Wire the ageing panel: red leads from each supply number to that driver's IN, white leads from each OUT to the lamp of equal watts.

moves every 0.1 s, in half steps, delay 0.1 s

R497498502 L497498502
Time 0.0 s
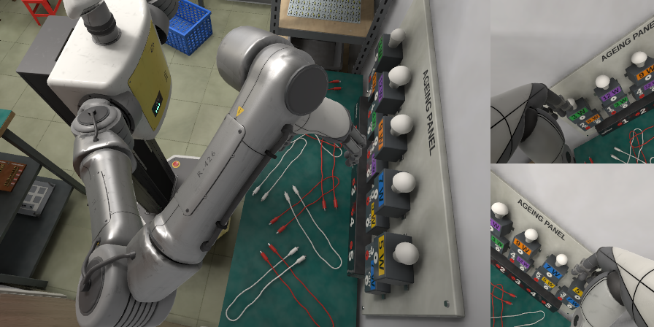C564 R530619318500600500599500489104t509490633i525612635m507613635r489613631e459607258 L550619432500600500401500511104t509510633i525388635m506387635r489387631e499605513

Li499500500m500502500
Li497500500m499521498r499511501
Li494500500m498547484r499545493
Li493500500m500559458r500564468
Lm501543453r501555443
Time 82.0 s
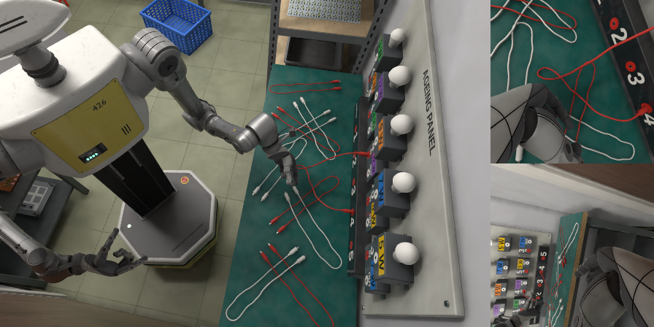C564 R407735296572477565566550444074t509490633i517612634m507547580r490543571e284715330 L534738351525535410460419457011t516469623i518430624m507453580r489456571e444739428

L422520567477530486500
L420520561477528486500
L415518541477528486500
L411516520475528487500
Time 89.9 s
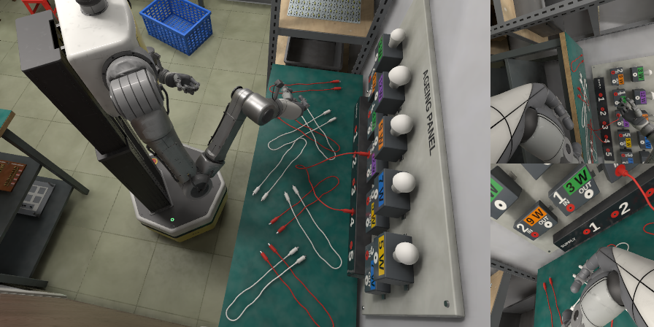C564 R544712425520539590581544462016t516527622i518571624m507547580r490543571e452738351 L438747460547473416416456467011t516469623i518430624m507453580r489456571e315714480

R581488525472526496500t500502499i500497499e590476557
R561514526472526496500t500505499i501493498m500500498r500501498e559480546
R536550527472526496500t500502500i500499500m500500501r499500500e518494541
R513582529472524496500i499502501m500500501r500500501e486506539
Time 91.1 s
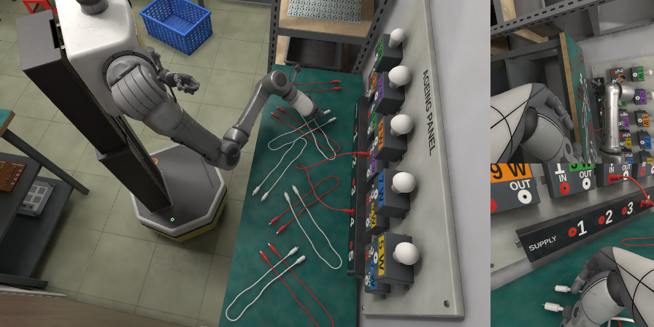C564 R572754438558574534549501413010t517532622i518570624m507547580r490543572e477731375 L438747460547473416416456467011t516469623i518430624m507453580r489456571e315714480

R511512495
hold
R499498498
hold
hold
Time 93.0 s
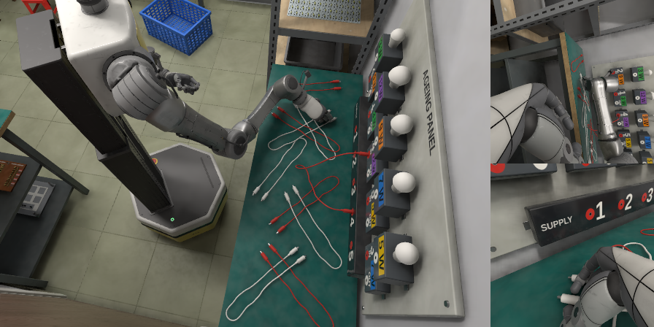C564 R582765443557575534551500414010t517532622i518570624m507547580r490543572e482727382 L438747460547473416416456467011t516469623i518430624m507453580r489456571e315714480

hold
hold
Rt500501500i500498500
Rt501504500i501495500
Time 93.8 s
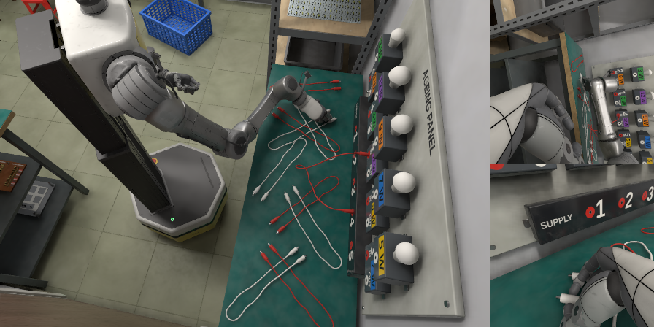C564 R582766443557574534551500414005t517535622i519565624m507547580r490543572e483727382 L438747460547473416416456467011t516469623i518430624m507453580r489456571e315714480

Rt500504501i500495500
Rt500502499i500497498
Rt501508497i502492496m500500498r500500498
Rt501513495i502487493m500500496r500500497
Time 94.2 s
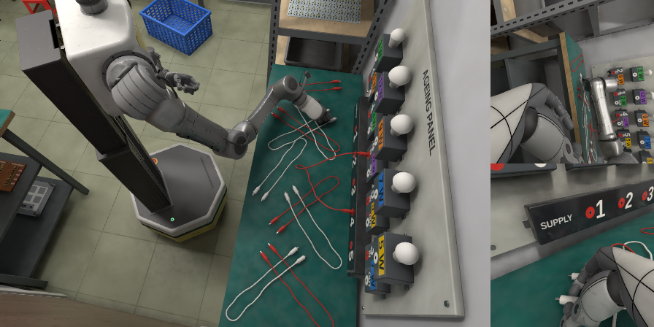C564 R582766443557574534551500414001t517537622i519562624m507547580r490543571e483727382 L438747460547473416416456467011t516469623i518430624m507453580r489456571e315714480

Rt501514495i502486493r500500497
Rt501514496i502487494m500500497r500500497
Rt501513496m500500497r500500497
Rt501513496m500500497r500500497
Rt501513496m500500497r500500497
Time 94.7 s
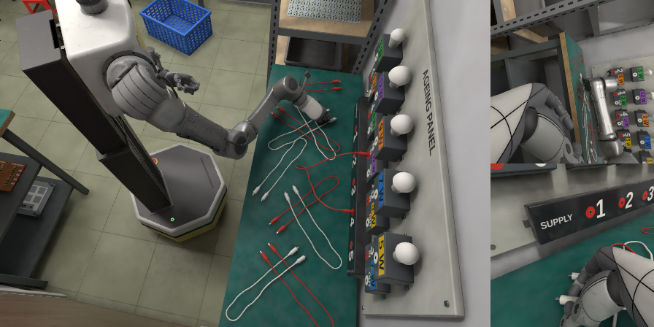C564 R582766443557574534551500414000t518538622i519560624m507547575r489544567e483727382 L438747460547473416416456467011t516469623i518430624m507453580r489456571e315714480

R498502497t501513496m500500497r500500497
R498496497t501513496m500500497r500501497
R499490498t501513495m500500497r500501497
R498476504502500499500t501511496i502489494m500500497
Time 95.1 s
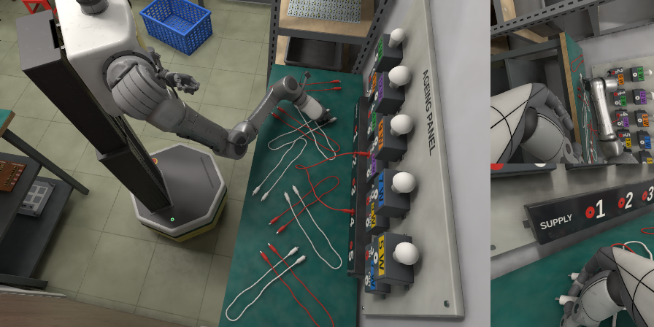C564 R582766442557575534551500414000t518538622i519560624m507547572r489544564e483727382 L438747460547473416416456467011t516469623i518430624m507453580r489456571e315714480

R495464510504500500500t501507498i502493497m500501497r500501498
R486460527511502503500t500506498i501494497
R480460543515504502500m500501499r500501499
R475460555518506503500r499501499
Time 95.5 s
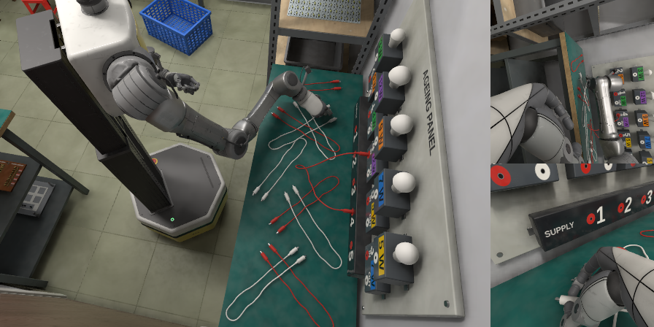C564 R580758447557573538550506414001t518538622i519561624m507548568r489545561e482727385 L438747460547473416416456467011t516469623i518430624m507453580r489456571e315714480

R472462562519506505500e494494544
R472462562519506505500e496492543
R470464561521504503500e491492543
R463468558521504503500e483496541
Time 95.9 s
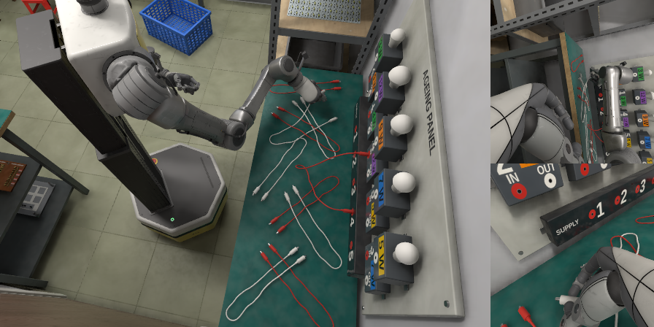C564 R575751459557569545547518413001t518538622i519561624m507548568r488546560e481726392 L438747460547473416416456467011t516469623i518430624m507453580r489456571e315714480

R455470553521506503500e478500537
R448474549519506505500e477504528
R442478543519504505500e487504510
R438480541521504503500e497502499
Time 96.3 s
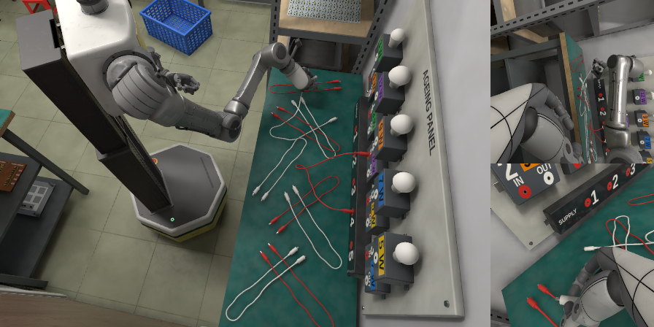C564 R564744473557563554542534416001t518538622i519561624m507548568r488546560e476727400 L438747460547473416416456467011t516469623i518430624m507453580r489456571e315714480

R437482539521504503500t501508497i502492496e494502501
R436482537520504506500t501509497i502491495e492502503
R435480531520504506500t501510497i502490495e489506502
R433476513519504505500t501511496i502489494e483512492
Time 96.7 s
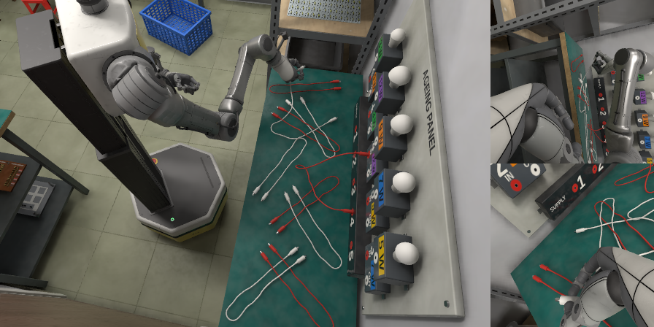C564 R552740481557556560538547420000t518538622i520561624m507548568r488546560e474727400 L438747460547473416416456467011t516469623i518430624m507453580r489456571e315714480

R431472498521506503500t501513496i502488494e472518485
R432470485522506505500t501513495i502487493e470520478
R431470477520504506500t501513495e464522475
R441466469519502505500t501513495e462522472
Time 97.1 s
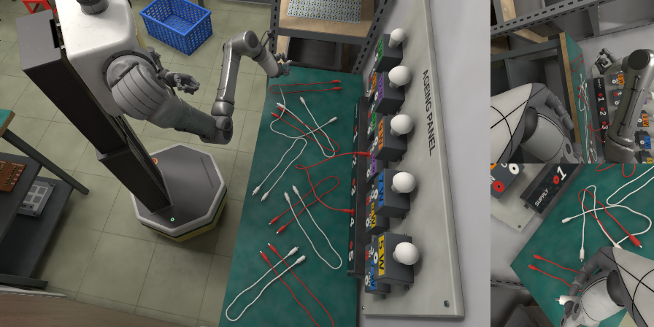C564 R537734482558548566533560427000t518538622i520561624m507548568r488546560e469731397 L438747460547473416416456467011t516469623i518430624m507453580r489456571e315714480

R455464465519500505500t501513495e462520472
R479460454519502505500t501513495e461518479
R500456446521506503500t501513495
R513454445521508503500t501513495
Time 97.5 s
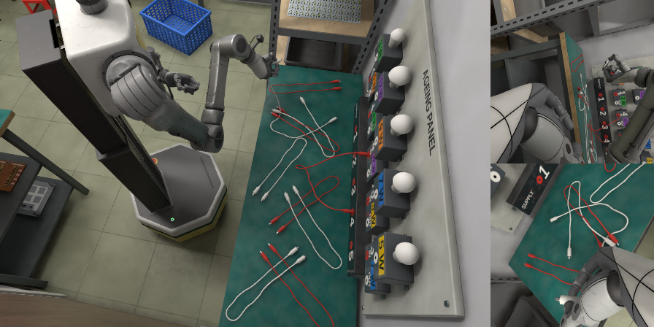C564 R528726475557540572530571436000t518538622i519561624m507548568r488546560e460735392 L438747460547473416416456467011t516469623i518430624m507453580r489456571e315714480

R518452442521510503500t501513495
R522452440519508505500t501513495e499504484
R522452440519506505500t501513495e506502482
R522450440521506503500t501513495e506502482
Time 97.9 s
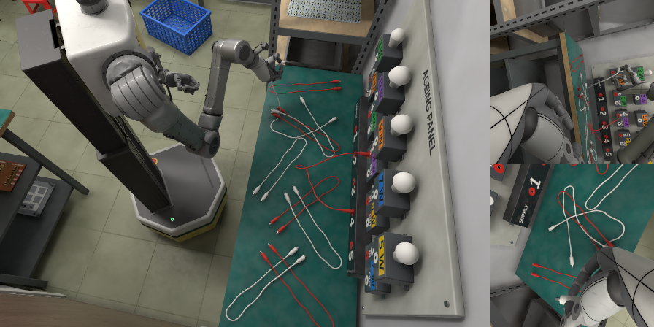C564 R532714461560529574523582448000t518538622i519561624m507548568r488546560e458737387 L438747460547473416416456467011t516469623i518430624m507453580r489456571e315714480

R520452438521506503500t501513495e504502488
R520452438521506503500t501513495e506500491
R522452440521506503500t501513495e509498492
R527454434524508504500t501513495e511498491
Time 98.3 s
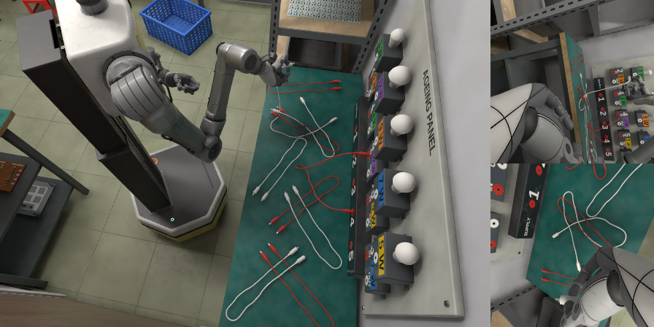C564 R536705450562521576519589460000t518538622i519561624m507548568r488546560e459737385 L438747460547473416416456467011t516469623i518430624m507453580r489456571e315714480

R535456427526508505500t501513495e513498490
R541458418529508505500t501513495e514498489
R546460415532510506500t501513495e519496481
R548462414535510507500t501513495e526496470
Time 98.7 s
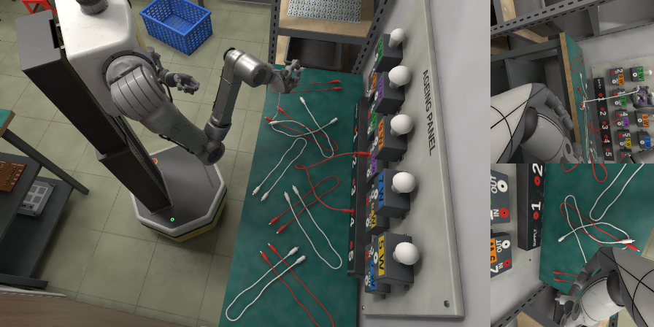C564 R544695434566508575514596478000t518538622i519561624m507548568r488546560e462736383 L438747460547473416416456467011t516469623i518430624m507453580r489456571e315714480

R548462414535510507500t501513495e529494470
R548462414532510506500t501513495
R547462417532508506500t501513495
R555470429529508505500t501513495
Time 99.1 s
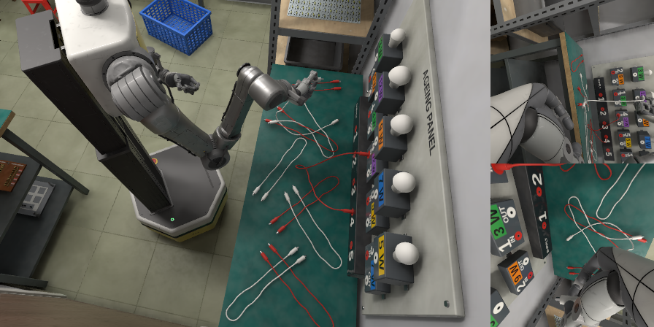C564 R555686416571493570508600502000t518538622i519561624m507548568r488546560e468735378 L438747460547473416416456467011t516469623i518430624m507453580r489456571e315714480

R563480442526508505500t501513495
R572490460524508504500t501513495
R579500475518506503500t501513495
R579506484515506502500t501513495
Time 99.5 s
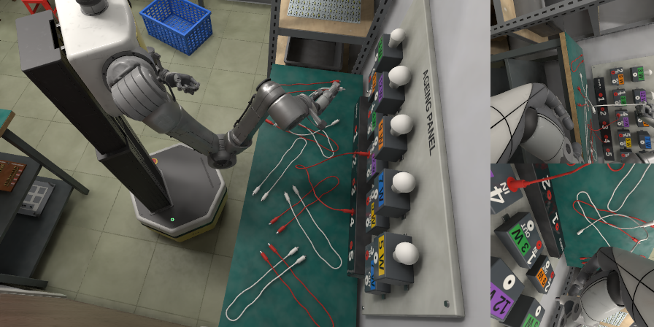C564 R570681403574482564504597523000t518538622i519561624m507548568r488546560e476731377 L438747460547473416416456467011t516469623i518430624m507453580r489456571e315714480

R572506486514506503500t501513495
R553504491511504503500t501513495
R532502494506504501500t501513495
R513500499503502501500t501513495
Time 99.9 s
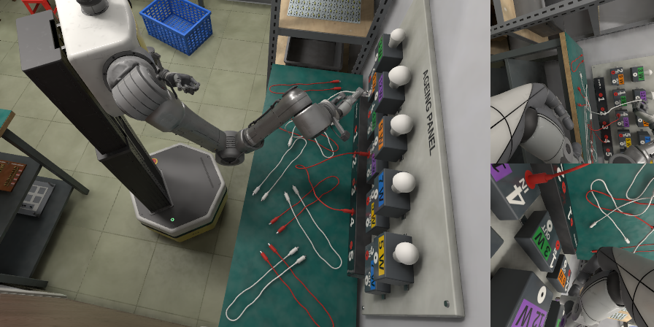C564 R586683399577476560503594534000t518538622i519561624m507548568r488546560e484727377 L438747460547473416416456467011t516469623i518430624m507453580r489456571e315714480

R503498501t501511496i502489494
Rt500507498i501492497
Rt501506498i501494497
hold
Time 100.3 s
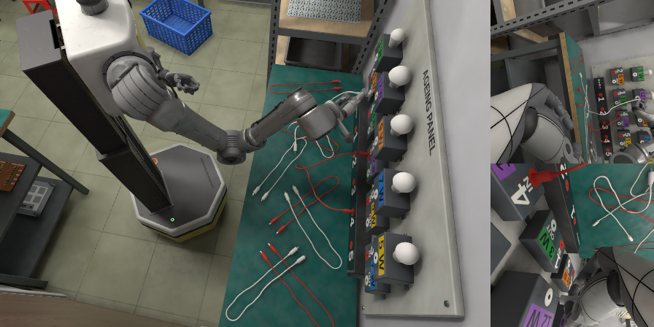C564 R588683399577476559503594534000t518538622i519561624m507548568r488546560e484727378 L438747460547473416416456467011t516469623i518430624m507453580r489456571e315714480

Ri501493497
R499498498t501506498
R501498497499500503500
R502498496501498506500
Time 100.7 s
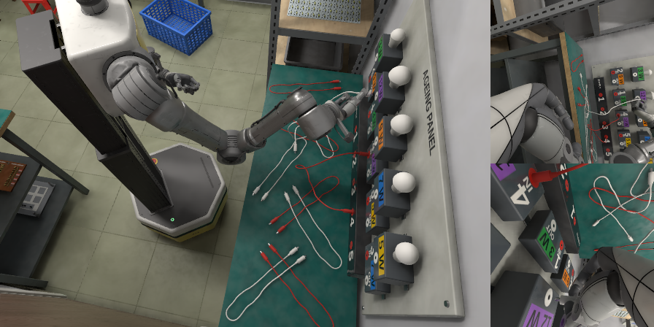C564 R588683399577476559503594534000t518538622i519561624m507548568r488546560e484727377 L438747460547473416416456467011t516469623i518430624m507453580r489456571e315714480

R505496497501498506500
R505496497500498504500
R508498497
R508498497
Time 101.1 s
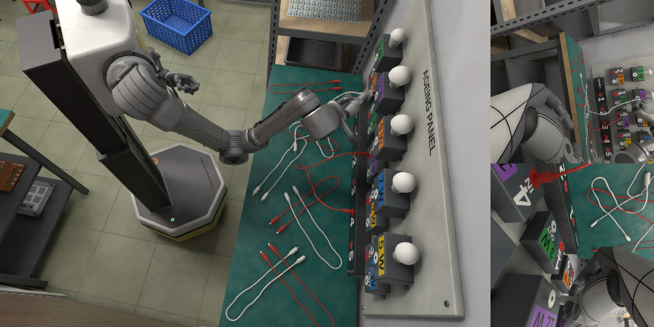C564 R589683398577479560498594535000t518538622i519561624m507548568r488546560e487725377 L438747460547473416416456467011t516469623i518430624m507453580r489456571e315714480

R506498499
R503498498
Rt501507498
Rt501508497i502491495
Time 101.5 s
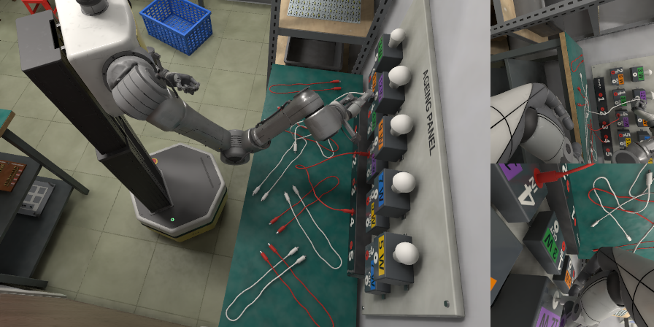C564 R591683398577479560498594535000t518538622i519561624m507548568r488546560e488725376 L438747460547473416416456467011t516469623i518430624m507453580r489456571e315714480

Rt501509497i502490495
Rt501511496i502489494
Rt502519492i504481489m500500501r501500501
Rt504531484i507471479m500500502
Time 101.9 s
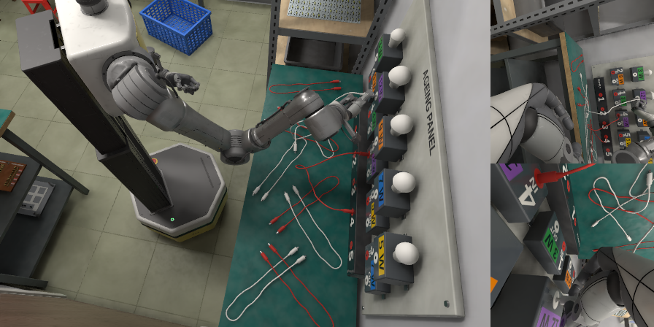C564 R591683398577479560498594535000t518538622i519561624m507548568r488546560e488725376 L438747460547473416416456467011t516469623i518430624m507453580r489456571e315714480

Rt505536480i508467474m500500501
R502498499t505536479
R503498498t505536479m500500499r500500499
R508498497t505536479
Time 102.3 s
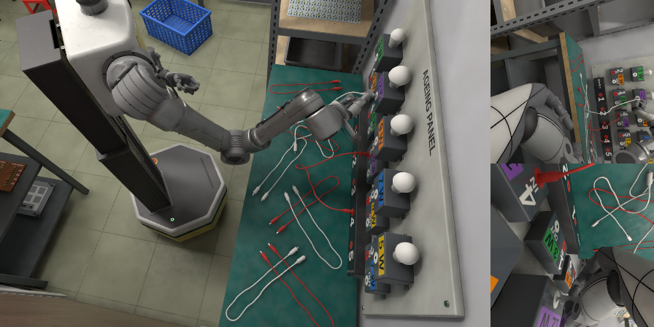C564 R591683398577479560499594535000t518539622i519560623m507548569r489546561e488725376 L438747460547473416416456467011t516469623i518430624m507453580r489456571e315714480

R514500496t505536479
R517500494t505536479
R517502494t505536479
R520502495t505535479
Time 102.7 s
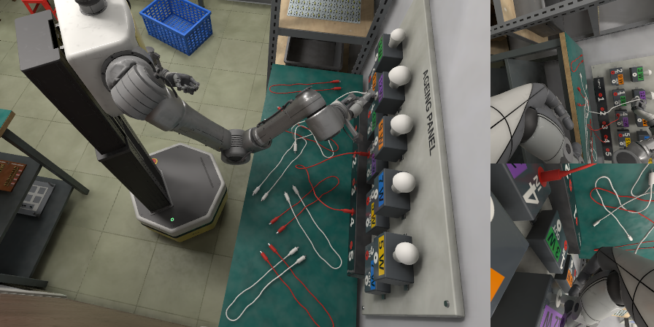C564 R592682398577479560499594535000t518540622i519561623m507548568r489546560e489724376 L438747460547473416416457467011t516469623i518430624m507453580r489456571e315714480

R520504495t505535479
Rt505535479
Rt505535480
Rt505535480
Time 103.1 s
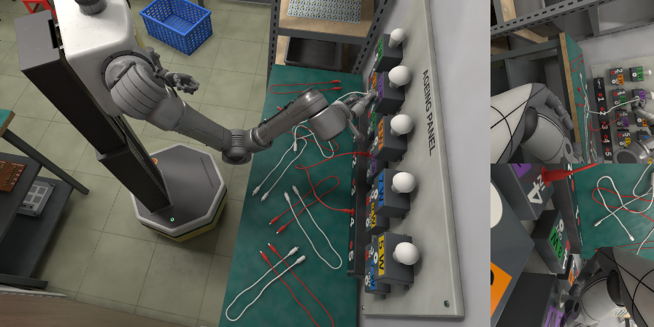C564 R593682398577479560499594535000t518540622i519561623m507548568r489546560e490723376 L438747460547473416416457467011t516469623i518430624m507453580r489456571e315714480

Rt505535480
Rt504532482i507470478r500500501
R511502495t502517492i504483490m500499505r500499505
R510502496t499499499i500501499m500500506r500499506
R505500497t499492500i499509501m500499511r500497508
R499498498t499491500i499510501r500498507
R488498500t499491501i499510501
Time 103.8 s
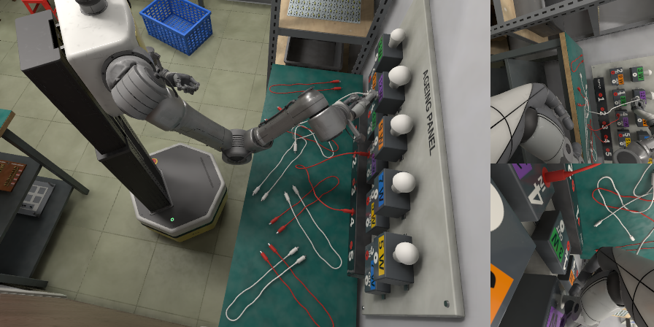C564 R594682397577479560499594535002t518538621i519563623m507547575r489545566e490723376 L438747460547473416416456467011t516469623i518430624m507453580r489456571e315714480

R470498497499500498500t499497500i499503500
R453498492t500500501i500499500
R436496492496498498500t500502500
R420492500492498498500
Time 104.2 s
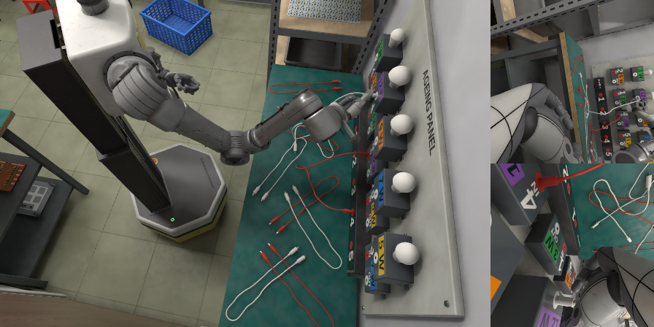C564 R588683397577479560499594534013t516530622i518571624m507547580r489543571e486726376 L438747460547473416416456467011t516469623i518430624m507453580r489456571e315714480

R406486508490496499500e462520521
R398480514489496497500e466514540
R404482519488494496500e469512538
R419488522485494495500
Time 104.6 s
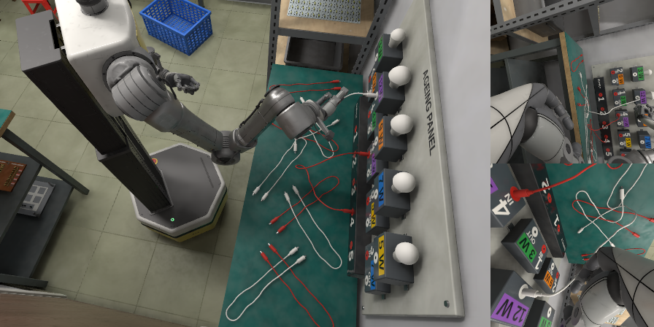C564 R566680398576482563500596527011t517532622i518570624m507547580r489543571e476731382 L438747460547473416416456467011t516469623i518430624m507453580r489456571e315714480

R442498524480492494500
R467508527474490495500e495506477
R488514531466490495500e504502450
R497520533465492493500e508500448
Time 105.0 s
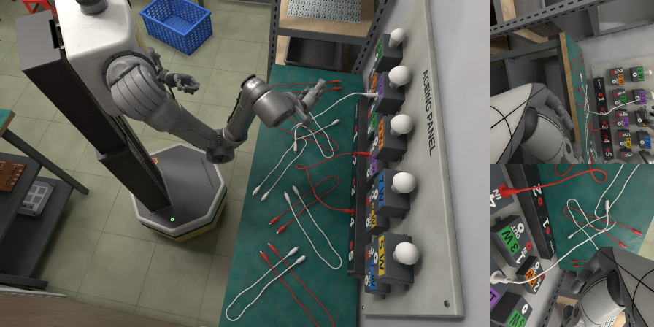C564 R556680404572489568503599513011t517532622i518570624m507547580r489543571e474732380 L438747460547473416416456467011t516469623i518430624m507453580r489456571e315714480

R500522535464492492500e510498463
R503522536464490492500e515494474
R508522535465490493500e517490478
R508524535465490493500e517490489
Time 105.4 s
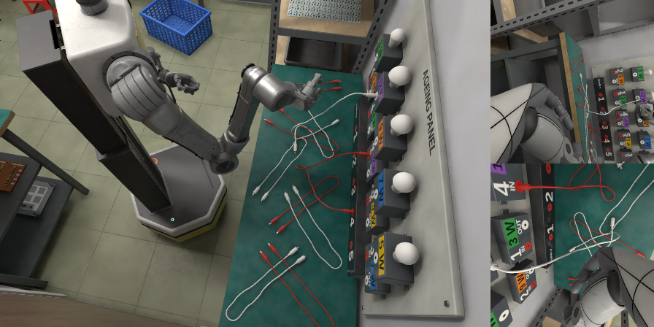C564 R557687413567507574509598482011t517532622i518570624m507547580r489543571e477731370 L438747460547473416416456467011t516469623i518430624m507453580r489456571e315714480

R509524537464490492500e515492502
R509524537464490492500e520490497
R507524538465490493500
R508524535465492493500
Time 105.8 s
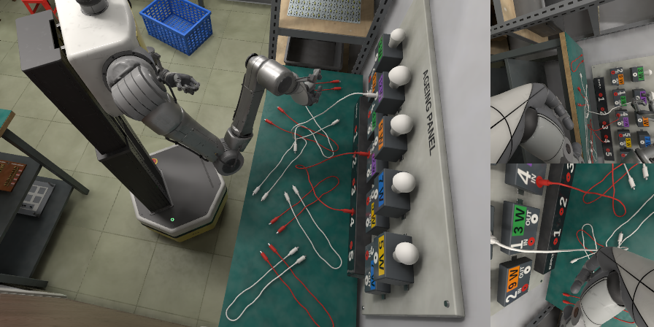C564 R559692420563522575516590460011t517532622i518570624m507547580r489543571e480730370 L438747460547473416416456467011t516469623i518430624m507453580r489456571e315714480

R508522535464492492500
R509522537464490492500e522486505
R509524537465490493500e515490521
R507524538465490493500e508494532
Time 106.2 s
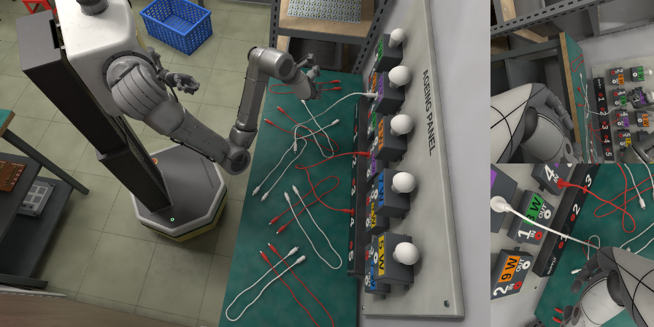C564 R561699429559540570525573436011t517532622i518570624m507547580r489543571e486726371 L438747460547473416416456467011t516469623i518430624m507453580r489456571e315714480

R507528538467492492500e506496529
R508532535466492491500e502498527
R509546530467492492500e496502517
R512566523470492493500e493504497
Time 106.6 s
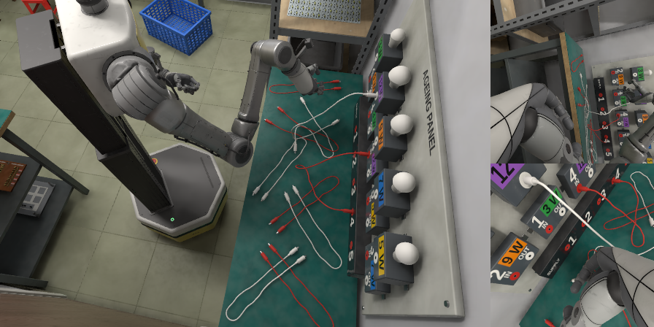C564 R563707437558554561534552422011t517532622i518570624m507547580r489543571e486726376 L438747460547473416416456467011t516469623i518430624m507453580r489456571e315714480

R513584518471492495500e492506479
R514598510471492495500e491506475
R512604509472492494500e491506477
R514604508472492494500e493506485
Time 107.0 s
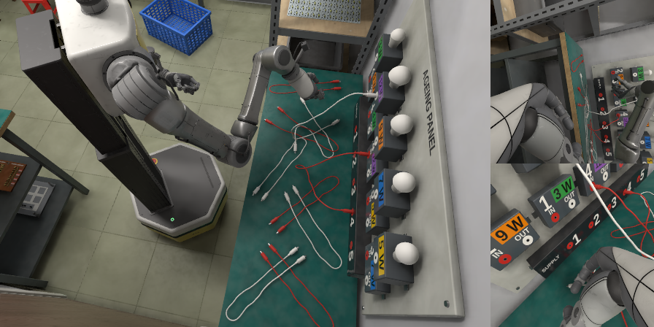C564 R566724440557564552540534415011t517532622i518570624m507547580r489543571e485726373 L438747460547473416416456467011t516469623i518430624m507453580r489456571e315714480

R517598501472492494500e497502488
R522588486475494494500e501498483
R529572463478494495500
R536554440479494497500
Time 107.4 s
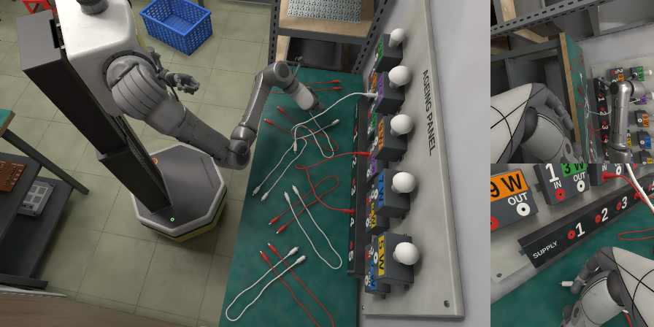C564 R571748439558572539546511412011t517532622i518570624m507547580r489543571e485726369 L438747460547473416416456467011t516469623i518430624m507453580r489456571e315714480

R534536437483496496500
R524520452489498497500
R512510474494498499500e508494479
R504502491
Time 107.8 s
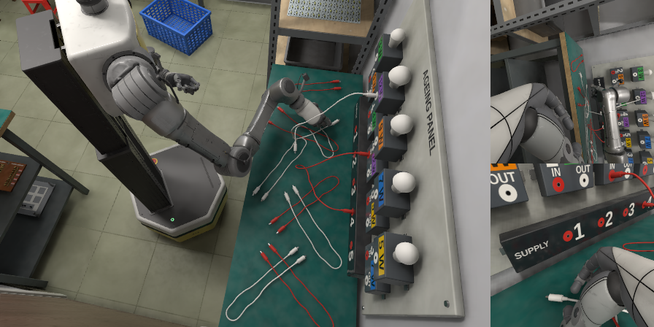C564 R578755427558574533549500413011t517532622i518570624m507547580r489543571e486725362 L438747460547473416416456467011t516469623i518430624m507453580r489456571e315714480

hold
R499496498
hold
R503502498
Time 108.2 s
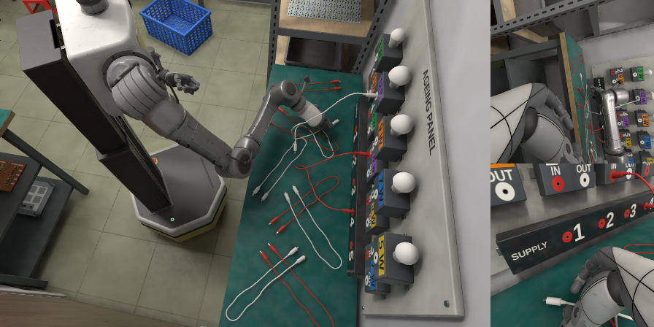C564 R578756427558574533549500413011t517532622i518570624m507547580r489543571e487725362 L438747460547473416416456467011t516469623i518430624m507453580r489456571e315714480

R512506500500498500500
R525510503500494500500
R539516506500490500500
R541522505500490500500
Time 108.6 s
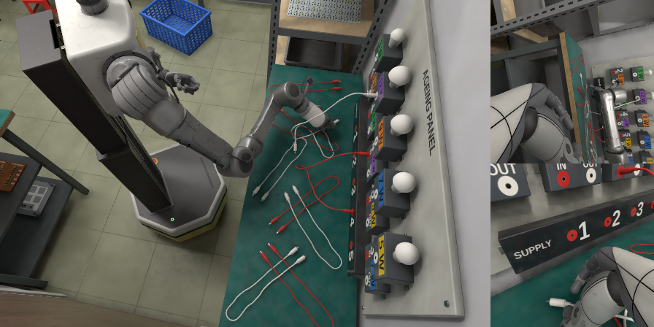C564 R583758428557574534552500414011t517532622i518570624m507547580r489543571e488724362 L438747460547473416416456467011t516469623i518430624m507453580r489456571e315714480

R536522506502492499500
R525522503502494499500
R510522501
R500520500e504498502
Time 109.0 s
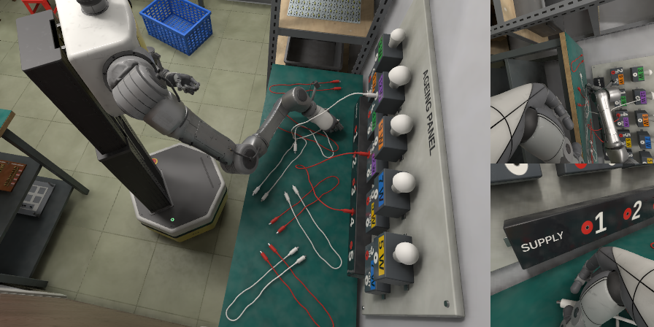C564 R590763429555574538556500417011t517532622i518570624m507547580r489543571e491722364 L438747460547473416416456467011t516469623i518430624m507453580r489456571e315714480

R497514499
R499508498
hold
hold
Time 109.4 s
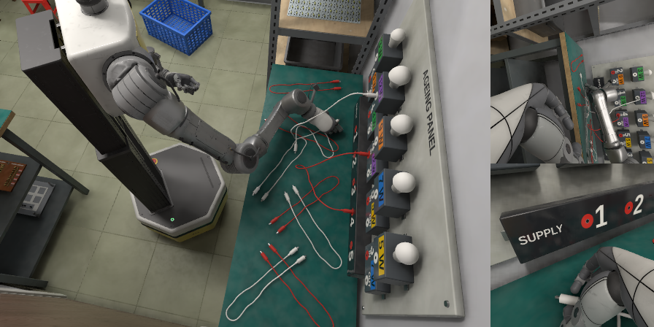C564 R590766429556574538556500417010t517532622i518570624m507547580r489543571e491722364 L438747460547473416416456467011t516469623i518430624m507453580r489456571e315714480

Rt500501500i500498500
Rt500504500i500495500
hold
Ri501495500
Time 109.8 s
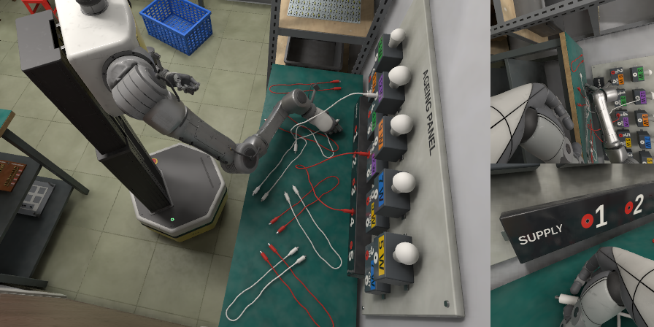C564 R590766429556574538556500417008t517533622i518567624m507547580r489543571e491722364 L438747460547473416416456467011t516469623i518430624m507453580r489456571e315714480

Rt501504500i501495500
Ri501495500
Rt500504501i500495500
Rt500502500i500497499
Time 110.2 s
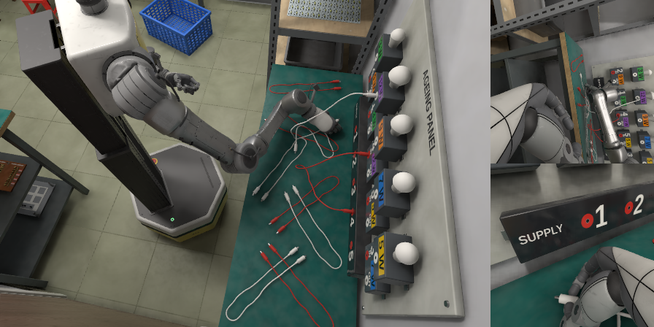C564 R590766429555574538556500417002t517536622i519562624m507547580r489543571e491722365 L438747460547473416416456467011t516469623i518430624m507453580r489456571e315714480

Rt500507498i501492496m500500498r500501498
Rt501513495i502487493m500500496r500500497
Rt501514495i502487493r500500497
Rt501513496m500500497r500500497
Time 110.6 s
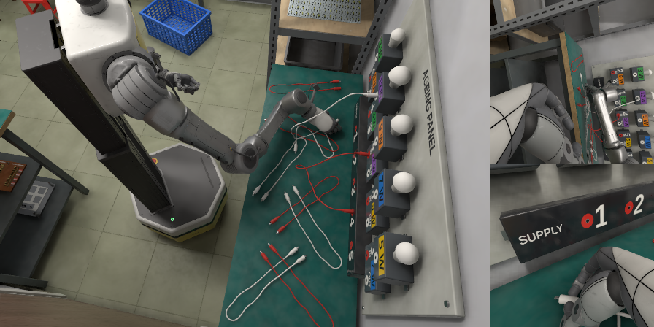C564 R590766429555574538556500417000t518537622i519560623m507547577r489543569e491722364 L438747460547473416416456467011t516469623i518430624m507453580r489456571e315714480

Rt501513496m500500497r500500497
Rt501513496m500500497r500500497
Rt501513496m500500497r500500497
Rt501513496m500500497r500501497
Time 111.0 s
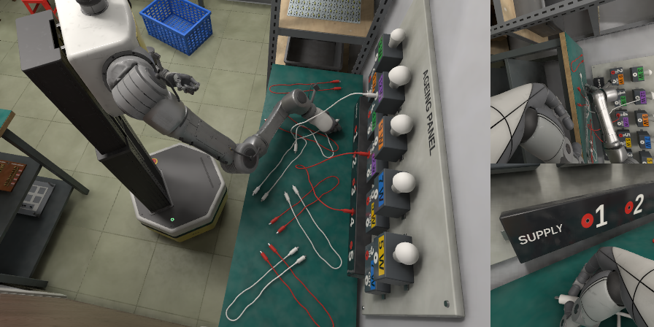C564 R590766429555574538556500417000t518538622i519560623m507547573r489544565e491722364 L438747460547473416416456467011t516469623i518430624m507453580r489456571e315714480

R496496500t501513496m500500497r500501497
R493490504t501513496m500500497r500501497
R486478511t501511497i502489495m500501497
R477466516500502500500t500507498i501493497r500501498
